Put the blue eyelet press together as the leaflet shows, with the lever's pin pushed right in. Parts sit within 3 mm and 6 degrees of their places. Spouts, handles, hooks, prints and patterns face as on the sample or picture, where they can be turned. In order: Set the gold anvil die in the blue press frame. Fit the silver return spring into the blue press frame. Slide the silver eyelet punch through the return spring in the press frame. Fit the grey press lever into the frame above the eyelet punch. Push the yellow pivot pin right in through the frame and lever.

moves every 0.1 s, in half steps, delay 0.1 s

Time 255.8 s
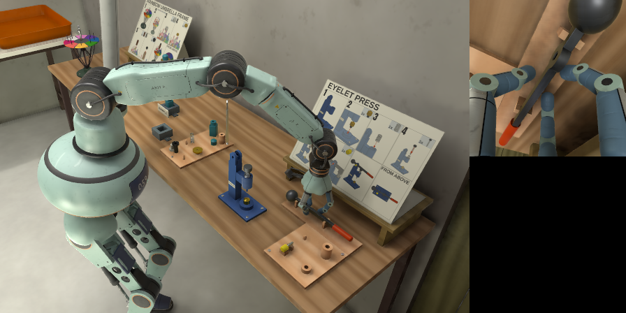C536 R567729500500600500578500563033t500476647i521512647m478512646e497617507

Rt500505500i496498500m504498500
Rt500505500i496498500m504498500
Rt500505500i496498500m504498500
Rt500505500i496497500m504498500
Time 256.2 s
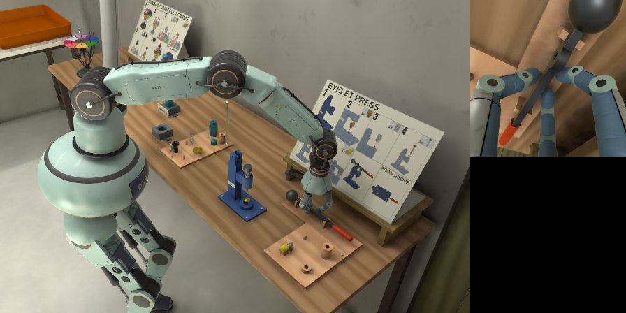C536 R567729500500600500578500563022t500482647i516510647m483510647e497617507

Rt500500499i496497500m504498500
Rt500499500i496497500m504497500
Ri500500499m505497500
Rm505497500
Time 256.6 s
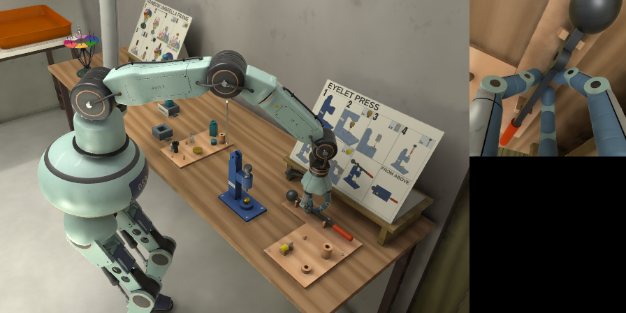C536 R567729500500600500578500563015t500483647i512507647m487508647e497617507

Ri502501500m505497500
Rm505496499
Rm506496499
Rt500507497i493496497m508494495
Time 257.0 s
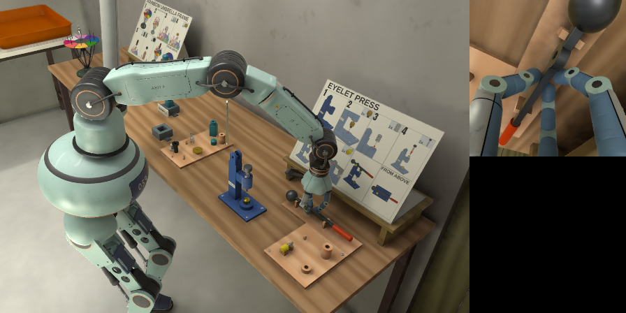C536 R567729500500600500578500563013t500482647i513508647m491506648e497617507

Rt500518491i480488487m520487484
Rt500527484i471483476m529482472
Rt500528482i473484476m528481471
Rm528481473
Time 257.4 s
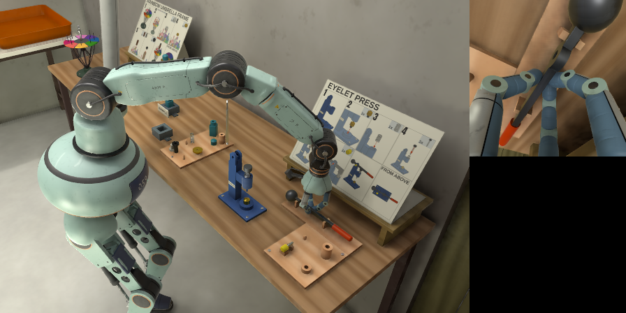C536 R567729500500600500578500563004t500484646i507505643m497504645e497617507

hold
Rt500527483
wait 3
R500496500
hold
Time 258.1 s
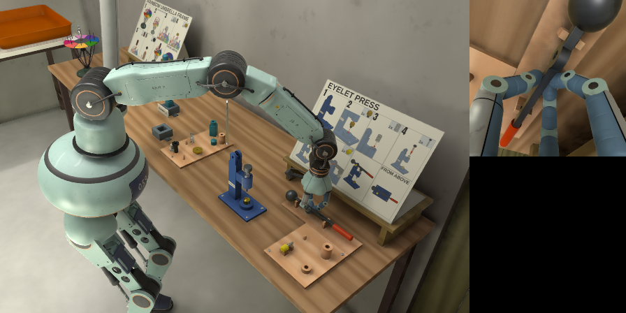C536 R567729500500600500578500562003t500485646i507505643m497505645e497617507

hold
hold
R499494501
R500488500
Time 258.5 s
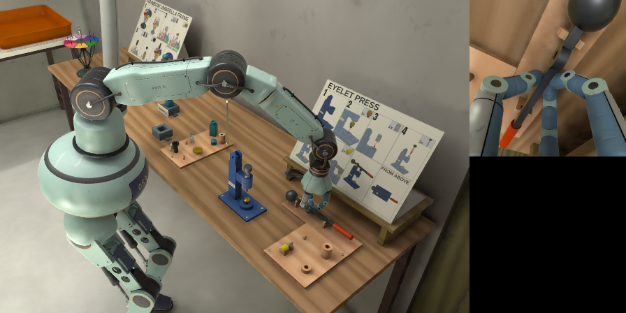C536 R567729500500600500578500562003t500485646i507505643m497505645e497617507

R500478500
R500472500
R500470500
R500472500
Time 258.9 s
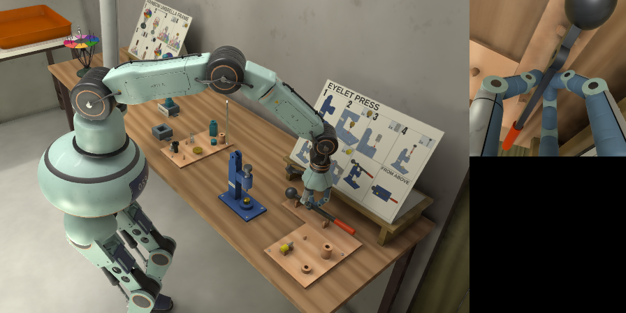C536 R567724500500600500578500562003t500485646i507505643m497505645e496614507

R500482500m528481472
hold
hold
hold
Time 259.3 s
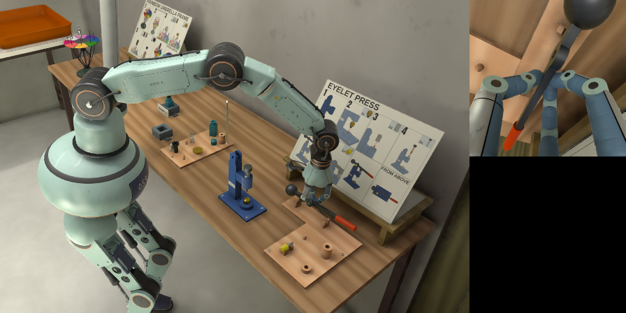C536 R567722500500600500578500563003t500485646i507505643m498505645e495611507

hold
R500500500
hold
hold
hold
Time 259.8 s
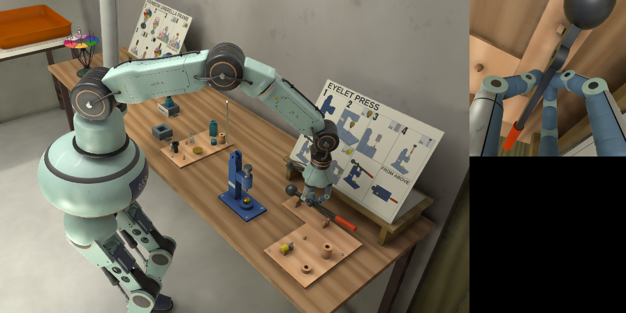C536 R567722500500600500578500563003t500485646i507505643m498505645e496612507

R489484503501502501500
R476466507
R463444511500502500500
R452430513500502500500
